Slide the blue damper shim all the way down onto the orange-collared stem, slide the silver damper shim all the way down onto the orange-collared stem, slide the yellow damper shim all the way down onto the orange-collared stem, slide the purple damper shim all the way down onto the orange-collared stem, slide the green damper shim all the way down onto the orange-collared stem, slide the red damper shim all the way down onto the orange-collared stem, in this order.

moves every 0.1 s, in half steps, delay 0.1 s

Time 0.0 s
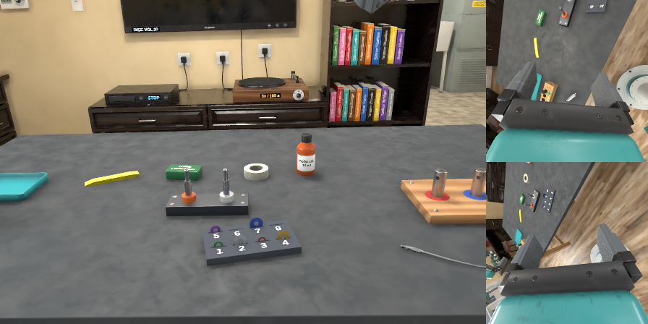C522 R523505285510574567562548438094 L420510362544577547515545412094

hold
L509508511498500499500
L524518529494500498500
L541532543490498499500
L555542552486498498500
L563552550485500495500
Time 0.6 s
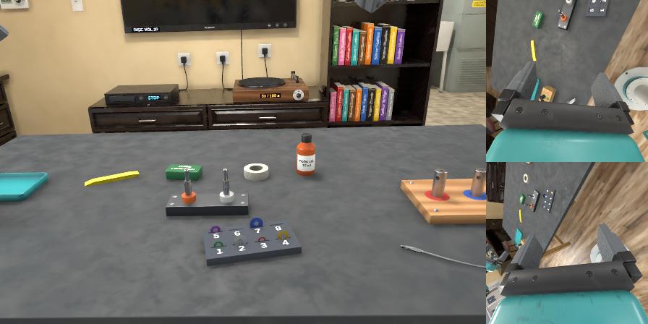C522 R523505285510574567562548438094 L428517371545579541517538409094

L569556546485500495500
L573560541487500496500
L575562535487502494500
L577562530486502491500
L578564524486502491500
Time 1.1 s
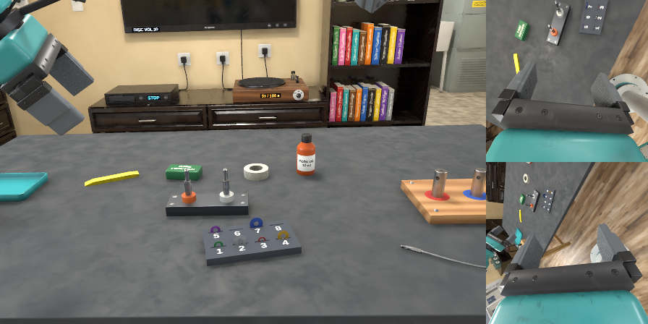C522 R523505285510574567562548438094 L447532381550581531518525405094

L578564517488502492500
L580564512489502490500
L584564509489502488500
L583564504489502488500
L582562500491502489500
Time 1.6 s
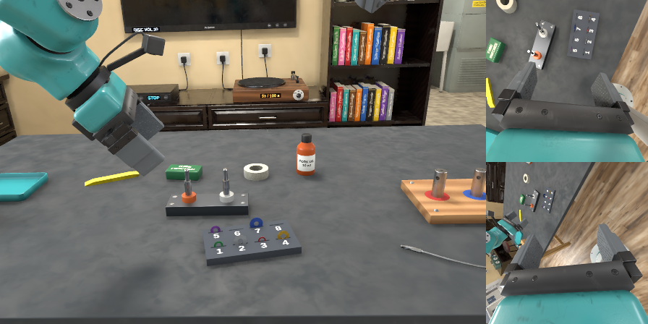C522 R523505285510574567562548438094 L469550384558579520518512402094

L583562498491502489500
L582560495492502487500
L580558495492502487500
L568548493494502487500
L555538493495502490500
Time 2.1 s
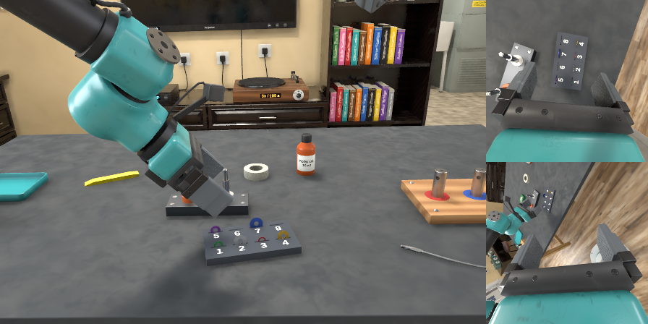C522 R523505285510574567562548438094 L493567383567573513517502401094

L535524495498500493500
hold
hold
hold
hold
L500500500
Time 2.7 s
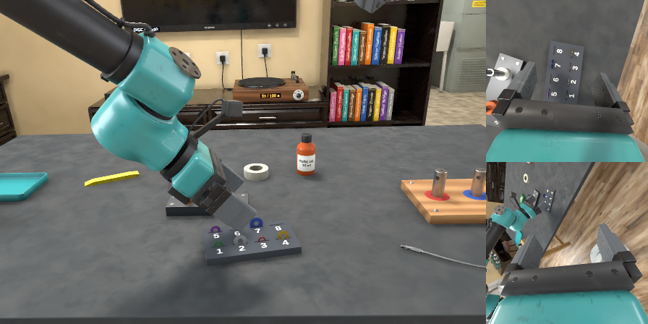C522 R523505285510574567562548438094 L497570382570571512517500401094

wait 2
L508506509498500499460
L513514517498500499460
L517522525500500500460
L520524528500500500460
L521528526500500500460
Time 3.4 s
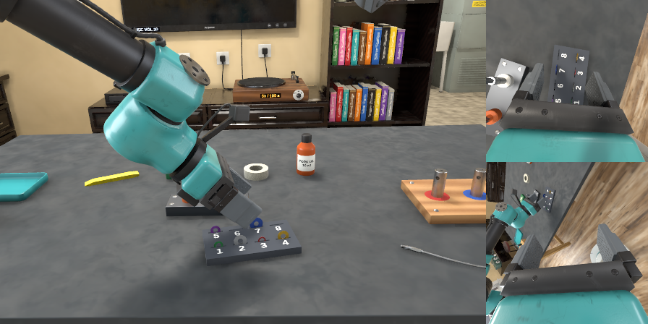C522 R523505285510574567562548438094 L500574387570571511517500401067

L516526522500500500460
L511522516501500498460
L507520511
L503516505
L501512503
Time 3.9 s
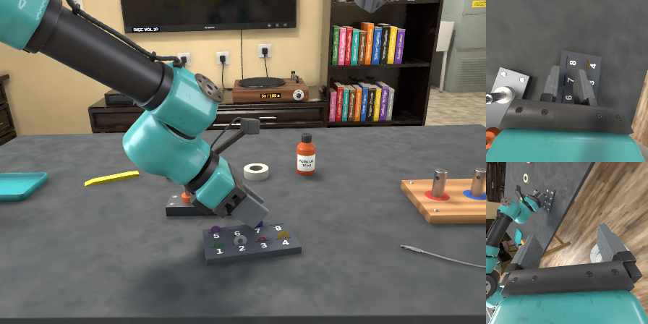C522 R523505285510574567562548438094 L504581391570570511516499401018

L501506503
hold
L500502500
hold
hold
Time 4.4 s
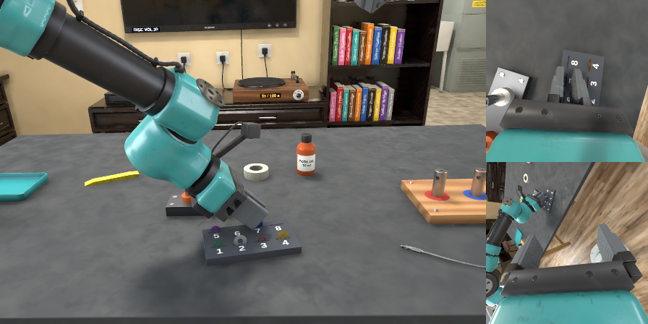C522 R523505285510574567562548438094 L504582391570570511516500401014

hold
L501498498
hold
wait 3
L500500500500500500486
hold
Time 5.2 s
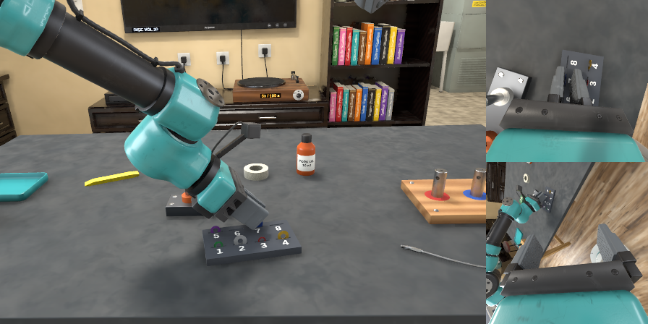C522 R523505285510574567562548438094 L504582391570570511516500401013

hold
hold
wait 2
L500492500
L500480500
L500460500496498499500
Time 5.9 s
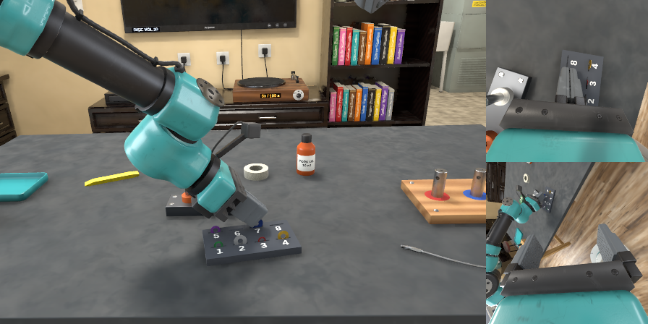C522 R523505286510574567562548438094 L504581391570570511516499401000

L499442502492498497500
L494430504484494492500
L491428510475492487500
L485436514469492486500
L482444517467492485500
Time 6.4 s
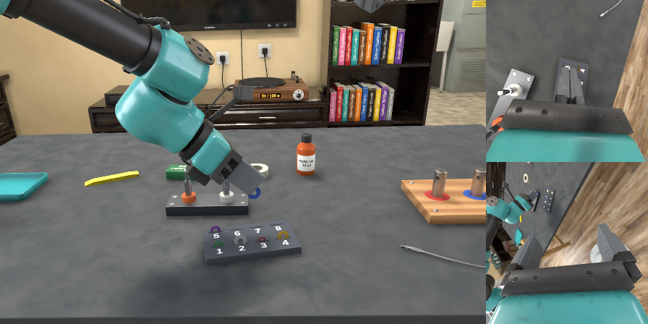C522 R523505285510574567562548438094 L503565392574567506520487403000

L477452518467490485500
L475460519469490486500
L471466524469492486500
L469476523469492486500
L466486527467490485500
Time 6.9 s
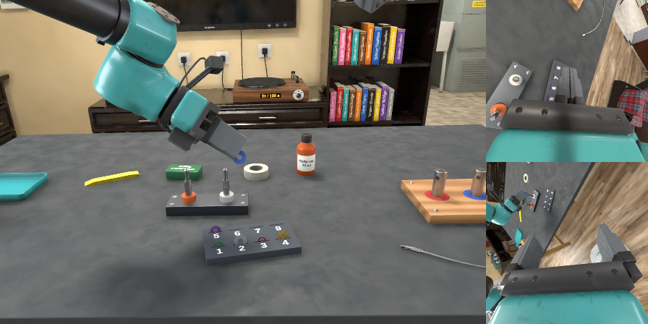C522 R523505285510574567562548438094 L496552398583555493524453415000

L466492527468490483500
L466498527470492484500
L465500529469492486500
L465504529467490485500
L466504527467490485500
